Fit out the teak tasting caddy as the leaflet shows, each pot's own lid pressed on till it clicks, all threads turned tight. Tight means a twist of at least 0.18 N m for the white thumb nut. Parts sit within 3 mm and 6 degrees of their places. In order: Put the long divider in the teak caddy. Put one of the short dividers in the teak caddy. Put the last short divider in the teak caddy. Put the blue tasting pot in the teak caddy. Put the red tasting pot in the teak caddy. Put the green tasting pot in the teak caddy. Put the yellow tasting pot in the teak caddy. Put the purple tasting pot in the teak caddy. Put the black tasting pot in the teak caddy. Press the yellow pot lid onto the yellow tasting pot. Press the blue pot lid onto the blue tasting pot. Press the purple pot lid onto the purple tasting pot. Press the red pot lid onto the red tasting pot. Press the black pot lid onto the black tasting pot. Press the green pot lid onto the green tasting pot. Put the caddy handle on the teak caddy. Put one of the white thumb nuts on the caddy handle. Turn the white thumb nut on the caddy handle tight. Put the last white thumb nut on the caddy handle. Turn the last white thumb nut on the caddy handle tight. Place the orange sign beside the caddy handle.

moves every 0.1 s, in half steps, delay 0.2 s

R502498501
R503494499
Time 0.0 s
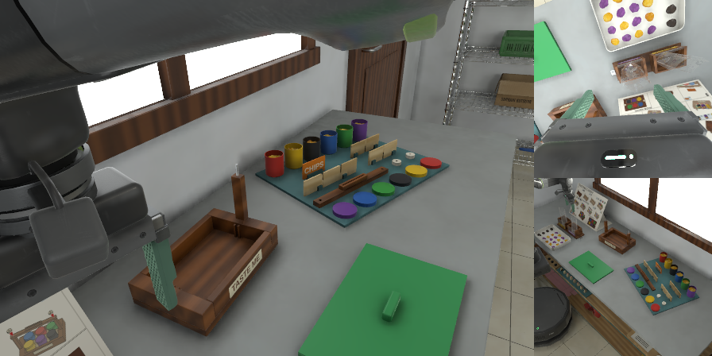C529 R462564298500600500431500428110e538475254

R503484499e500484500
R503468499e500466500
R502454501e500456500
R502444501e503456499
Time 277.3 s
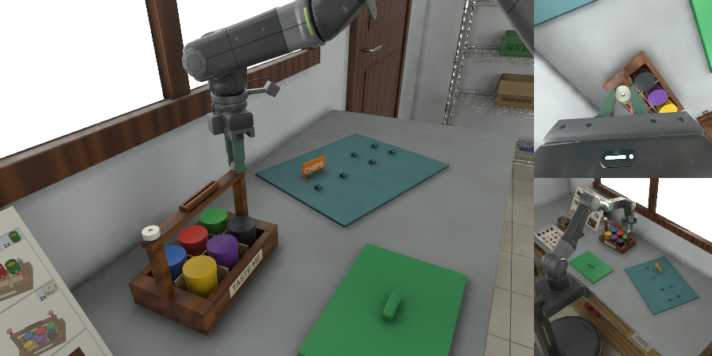C529 R477589422500600500534500406026e547491374

R505500498500604500500
R505498498500580500500
R503498497500552500500
R503498497500538500504
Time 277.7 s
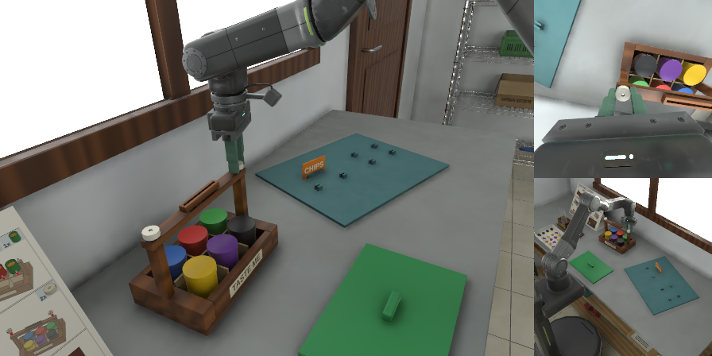C529 R477589422500600500461500408026e547491374

R503498497500536500500
R503498497500536500500
R503498497500536500500
R503498497500536500500
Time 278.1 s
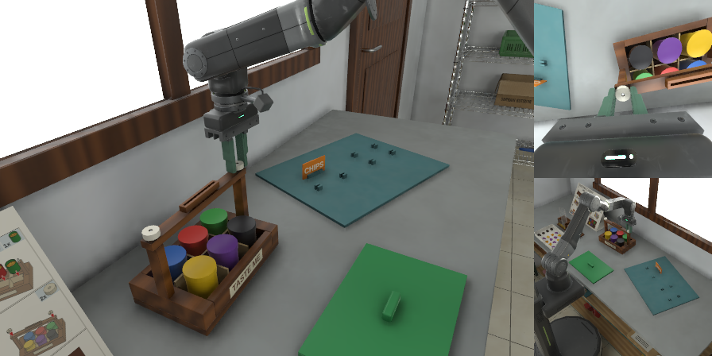C529 R478589422500600500435500424026e547491374

R503498497500536500500
R503498497500536500500
R503498497500536500500
R503498497498536499500
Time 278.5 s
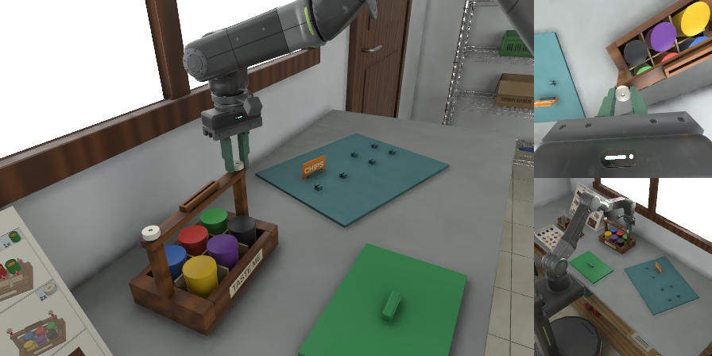C529 R478589422500600500419500441026e547491374

R501498496498540499500
R501498496500564500500
R501498496500592500500
R501498496500606500500
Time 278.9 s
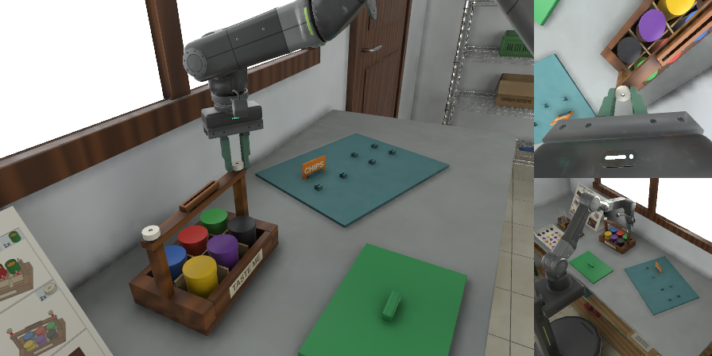C529 R478589422500600500404500472026e547491374

R501498496500610500500
R501498496500610500500
R501498498500604500500
R502498501500580500500
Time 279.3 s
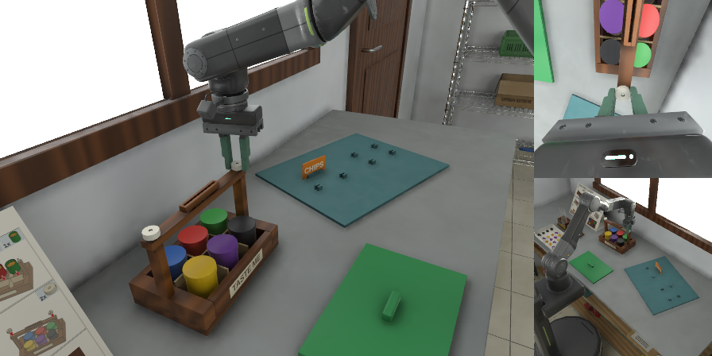C529 R478589422500600500412500548026e547491374

R503498499500500500504
R503498499
hold
hold
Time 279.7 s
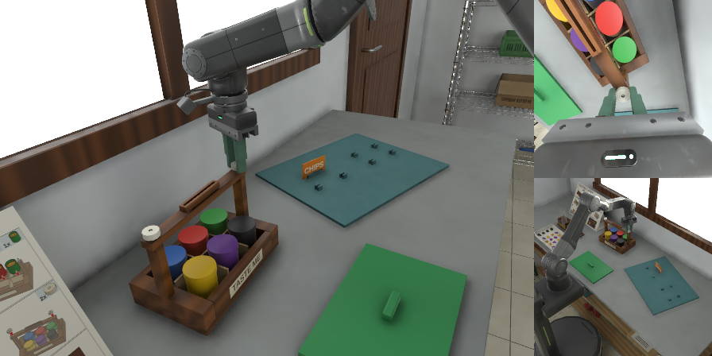C529 R478589422500600500431500572025e547491374

hold
R503498499500502500500
R503498499500522500500
R502498501499544502500
R502498501499550502500
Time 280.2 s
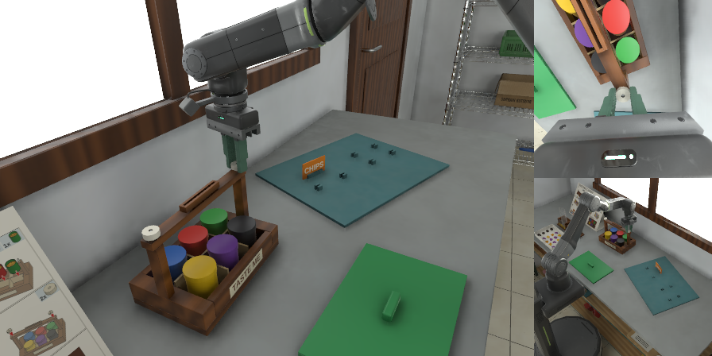C529 R478589422500600500434500575024e547491374

R503498499500544500500
R503498499500528500500
hold
hold
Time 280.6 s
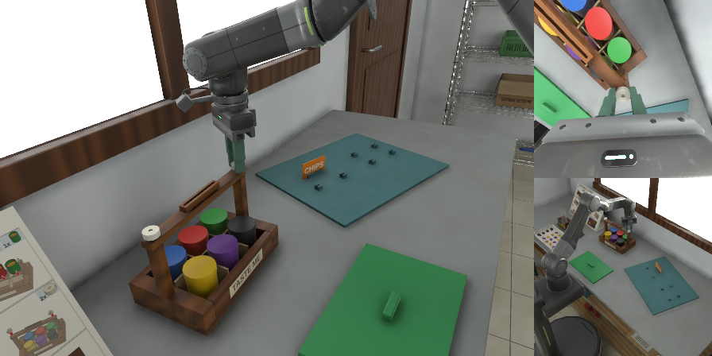C529 R477589422500600500458500591025e547491374

R503498499500502500512
hold
hold
hold
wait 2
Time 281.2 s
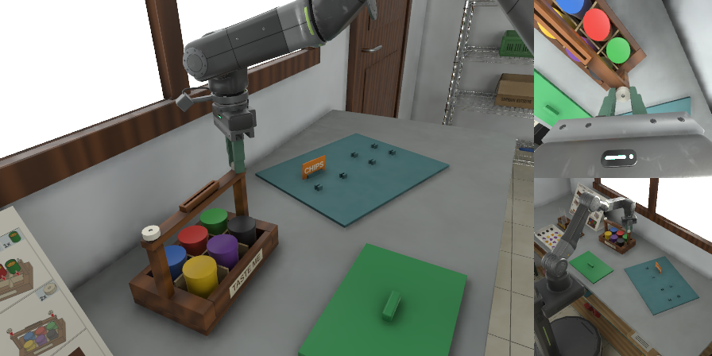C529 R477589422500600500459500591030e547491374

hold
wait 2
R502498501502458501500
R502498501502416501500
R503498499500400500500
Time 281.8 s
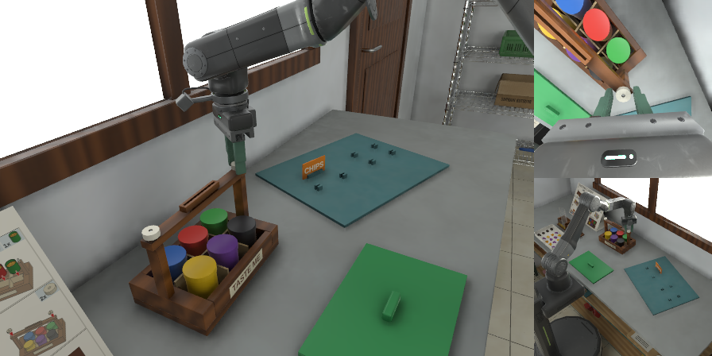C529 R478589422500600500449500586036e547491374

R503498499500398500500
R503498499500396500500
R503498499500398500483
R503498499500398500500
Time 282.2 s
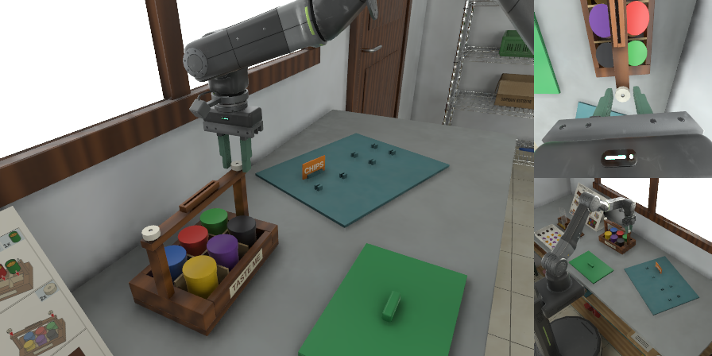C529 R478589422500600500404500527036e547491374

R502500501500404500500
R502498501500440500500
R503498499500478500500
R501498498
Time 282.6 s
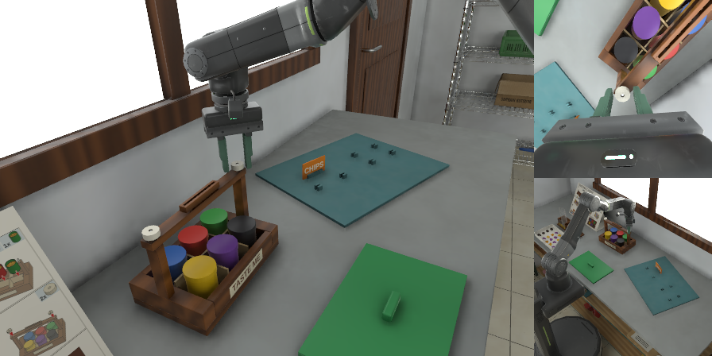C529 R478589422500600500406500467028e547491374

hold
R501498498500502500494
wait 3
R501498498500520500500
R501498498500540500500
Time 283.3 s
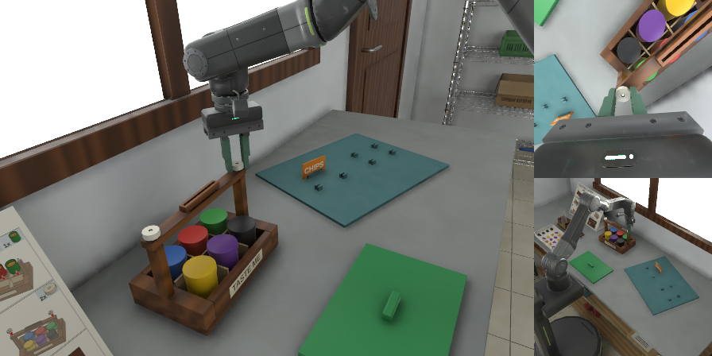C529 R478589422500600500407500463025e547491374

R501498498500546500500
R501498498500540500500
R501498498499524502500
R501498498499510502500
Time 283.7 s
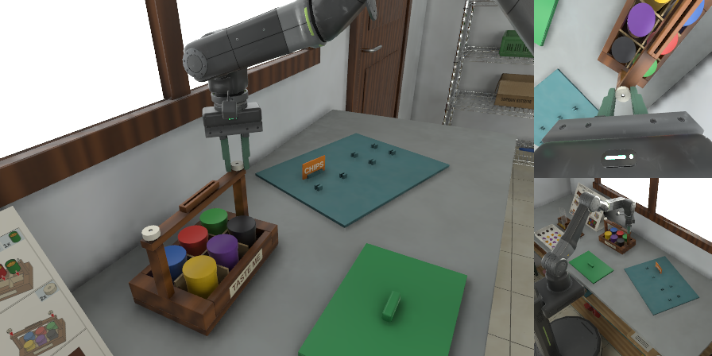C529 R478589422500600500401500489026e547491374

hold
hold
R500498500500502500510
hold
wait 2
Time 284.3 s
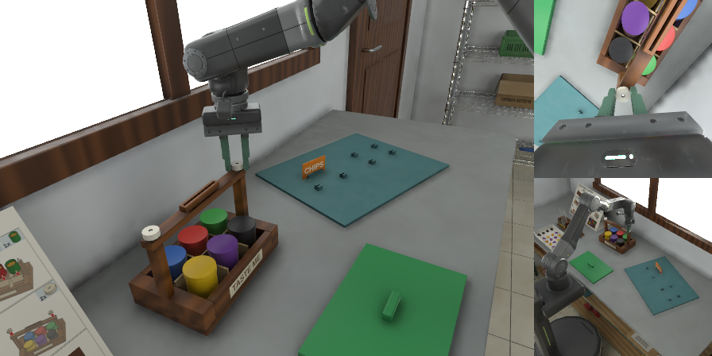C529 R478589422500600500400500493026e547491374

hold
hold
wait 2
R504478499
R505460504500502500500
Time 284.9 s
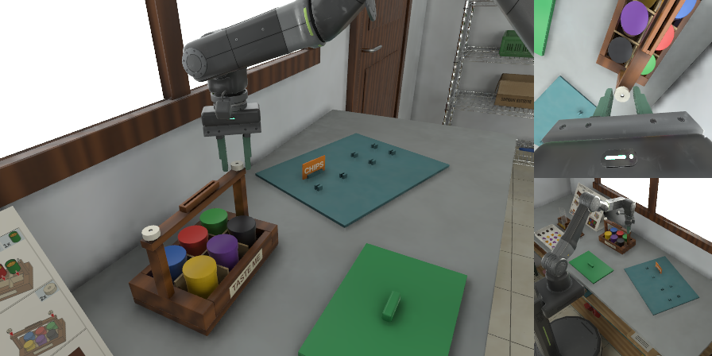C529 R477589422500600500400500494036e547491374

R517458519500510500500
R530474540500518500484
R549494566500528500500
R565510587500536500500
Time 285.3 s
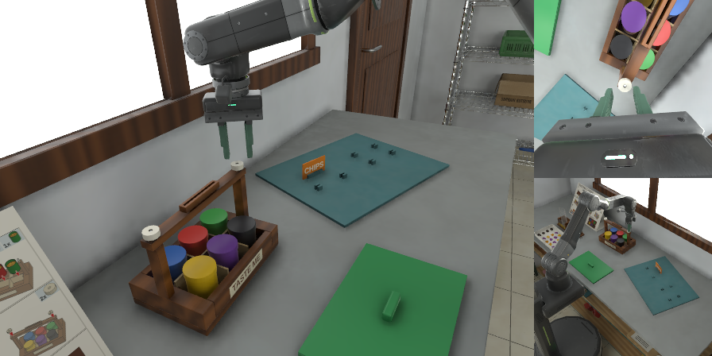C529 R481582426500600500400500501036e550488375

R571524598500540500500
R572532602502540501500
R573538600502540501500
R573542598500538500500
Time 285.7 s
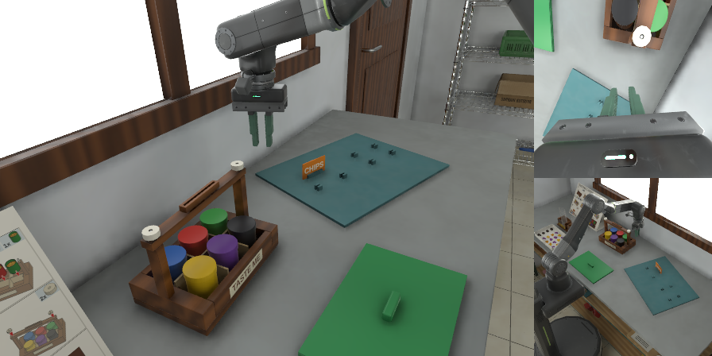C529 R493585444500600500403500525020e554489384

R569546597500538500500
R568552596500538500500
R568554594502538501500
R567558592502536501500
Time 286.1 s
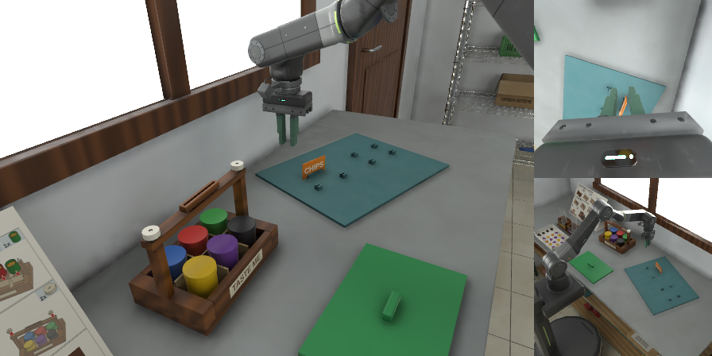C529 R508595465500600499415500552020e558495397

R562560584503534499500
R553560572501532498500
R538552549500524500500
R522540529502514501500
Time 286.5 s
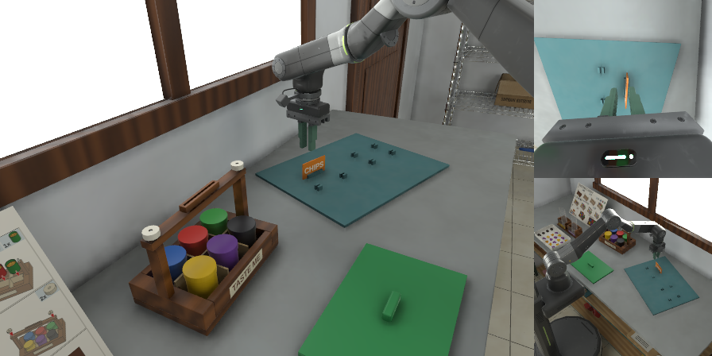C529 R523610487500600500434500575020e563510414

R509520512
R502506501
hold
hold
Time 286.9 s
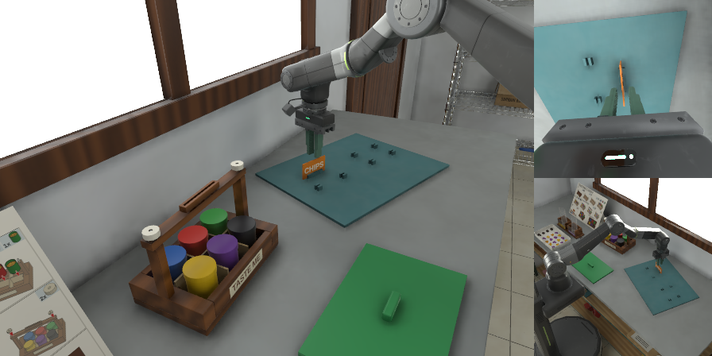C529 R526616491500600500439500579020e564514417

hold
hold
R498496493
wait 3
R501518498
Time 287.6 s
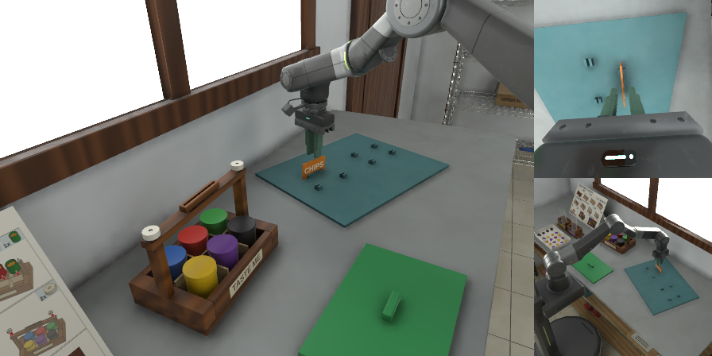C529 R525616490500600500439500579020e564514417

R501536496
R501548496
R501548498
R501532498
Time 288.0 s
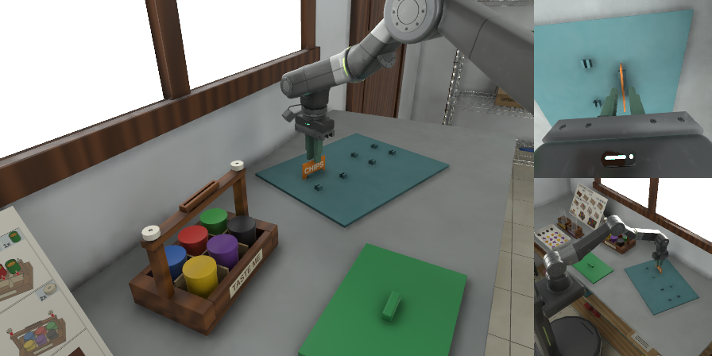C529 R525621490500600500439500579020e563516418

R501514498
hold
hold
R501498498500500500480
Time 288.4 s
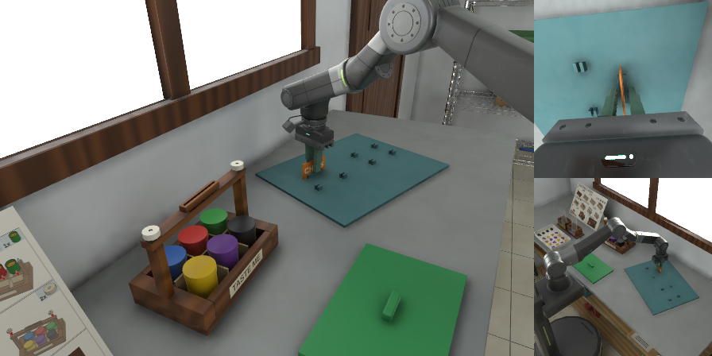C529 R525627490500600500439500579020e562521419

hold
hold
hold
hold
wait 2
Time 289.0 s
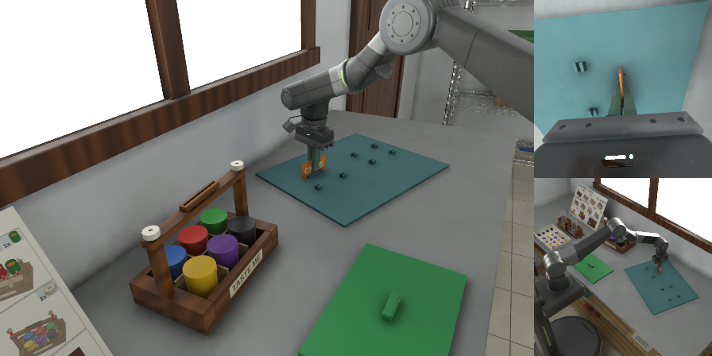C529 R525627490500600500439500579002e562521419

hold
R501478496
R500460494
R497446478500498500500
R494444457500496500500
R484438431500492500500
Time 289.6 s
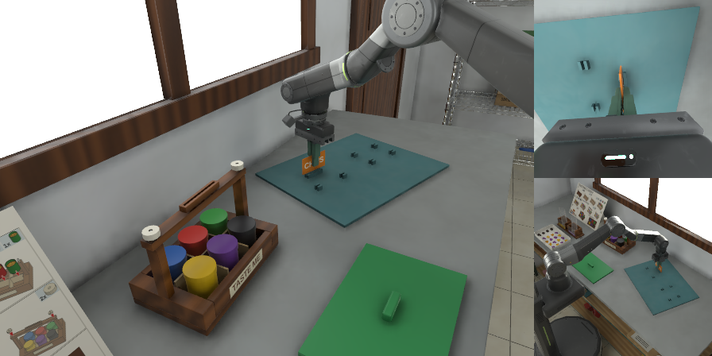C529 R525622490500600500438500579002e562518418

R478436407500490500500
R472436394500488500500
R467440391498488499500
R462446391498490499500
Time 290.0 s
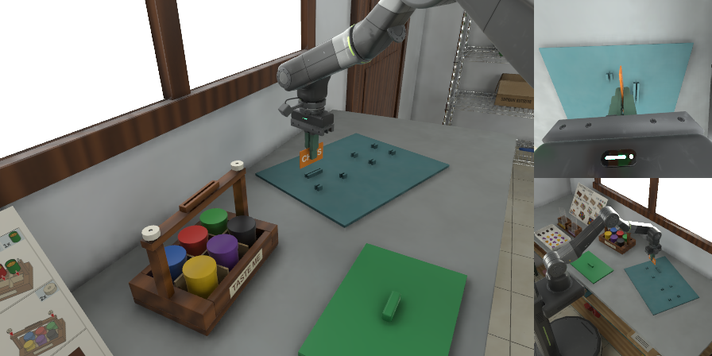C529 R521609474500600501434499575002e563502409

R456448391500490500500
R452448391500488500500
R447450394498488499500
R441454396498488499500
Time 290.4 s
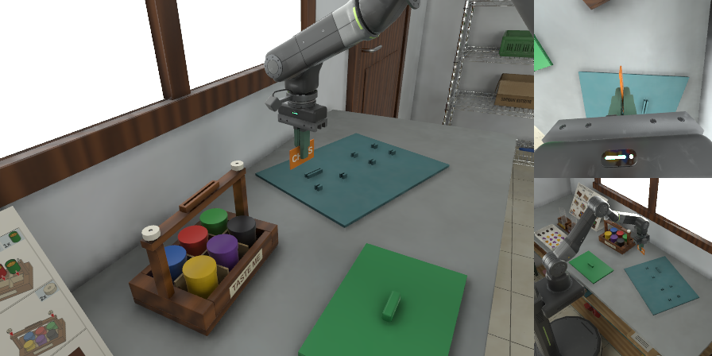C529 R511596447500600501427499568002e561485389

R436456399500488500500
R431456403499488502500
R427458406499488502500
R422462410500488500500
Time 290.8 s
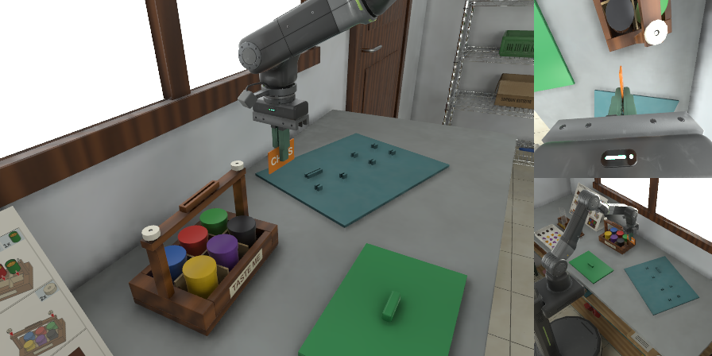C529 R499588428500600501422500562002e559480378

R417464411498488499500
R413468416498488499500
R411472422499488502500
R416482432499488502500
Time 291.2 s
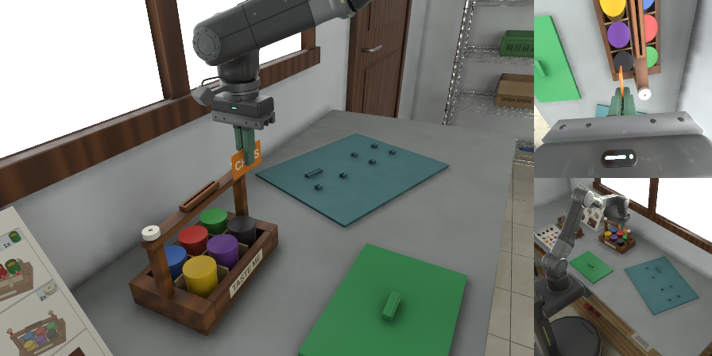C529 R482580409500600500416500555002e554480367

R428492445499490502500
R453510466500494500500
R476520483
R492514493
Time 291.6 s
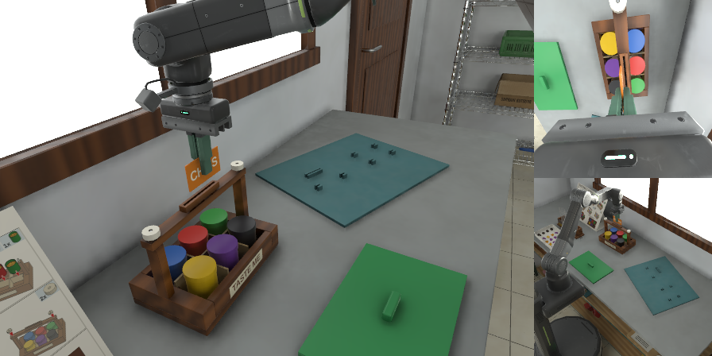C529 R464577395500600500412500548002e545487359

R501504498499500502500
hold
hold
hold
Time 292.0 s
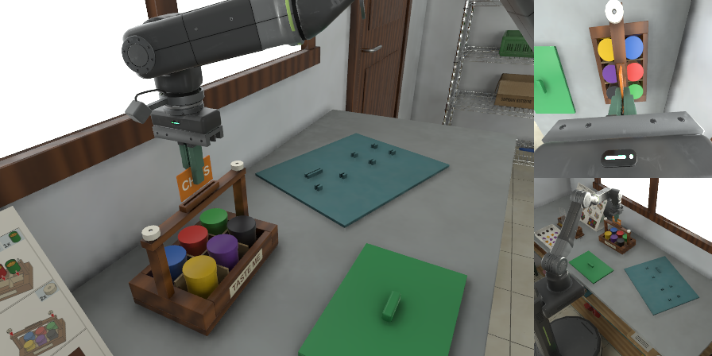C529 R462580393500600500412500547002e543490359

hold
R504498501
R505498504
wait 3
R503500499497500501500
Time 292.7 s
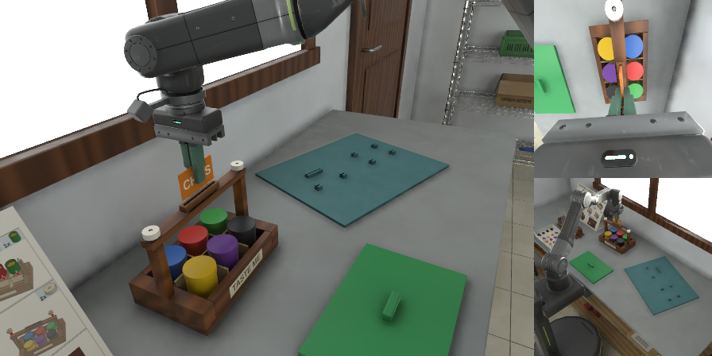C529 R463580394500600500412500547002e543490359

R501502498494500504500
R501504498492500506500
R503506499
R504506499
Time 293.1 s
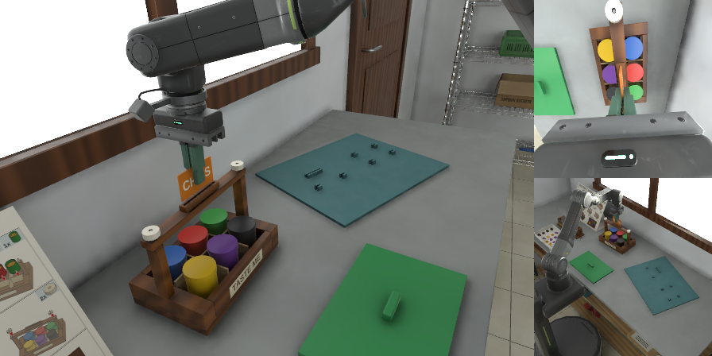C529 R462580394498600497412500547002e543490359

hold
R506500500
R507500505
R506500506503500499500
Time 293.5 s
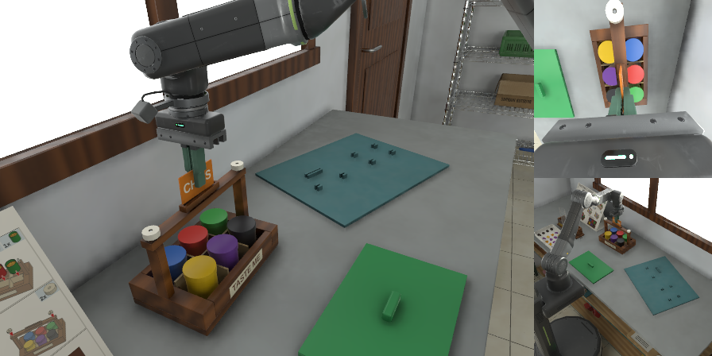C529 R462582394497600495412500547002e543490360

R503502503506500496500
R500506500508500494500
R501508498
R503508499
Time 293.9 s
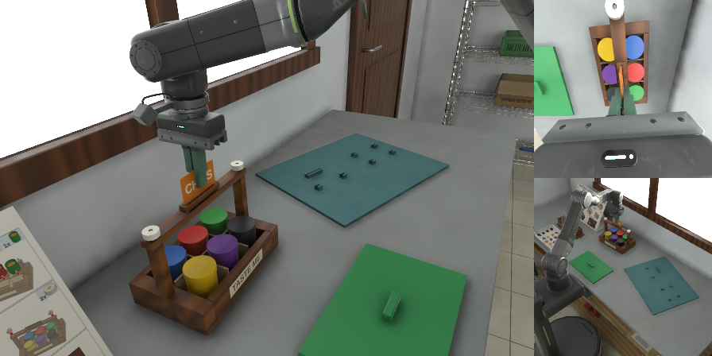C529 R463582394499600498412500547002e543490360

R503508499
R503508499
hold
hold
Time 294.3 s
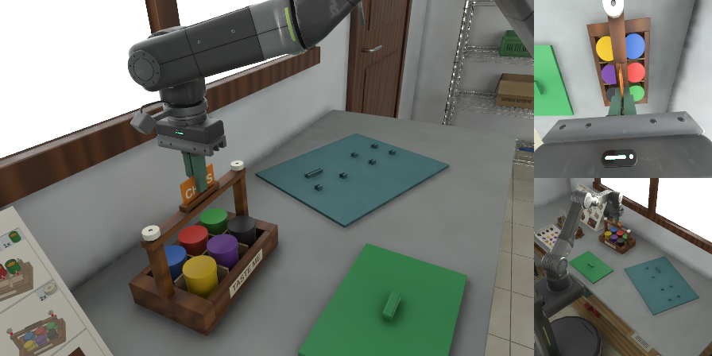C529 R463585394500600500412500547002e542491359

R502500501500500500513
hold
hold
hold
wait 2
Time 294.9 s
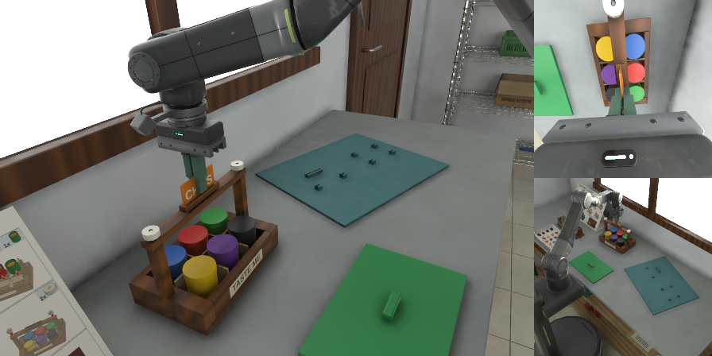C529 R463585394500600500412500547008e542492359

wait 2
R503474499
R504450499
R510436495
R520438490
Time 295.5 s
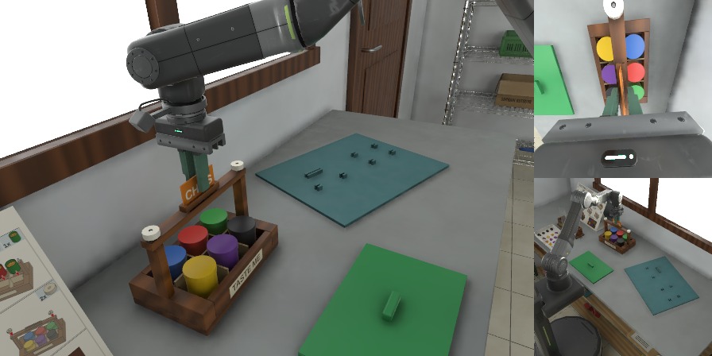C529 R463580394500600500412500547015e543490359

R543444475
R563454461
R565468460
R551482469
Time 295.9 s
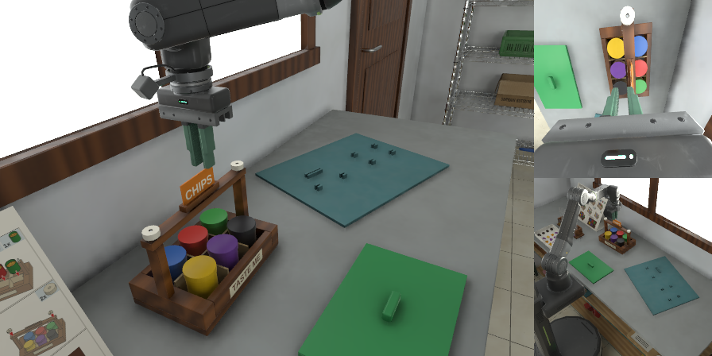C529 R471568389500600500412500547015e552479355

R528494482
hold
hold
hold
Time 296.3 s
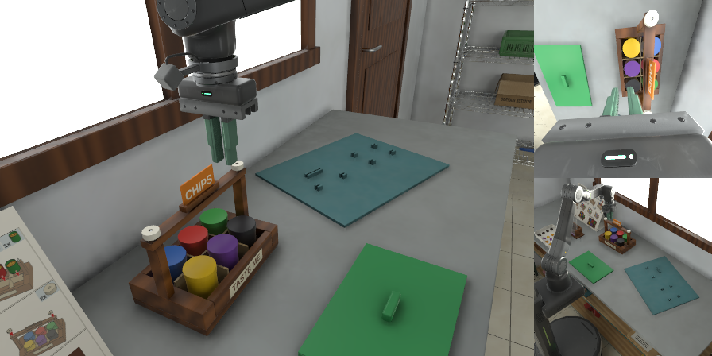C529 R477566384500600500412500547015e558473353

hold
hold
hold
hold
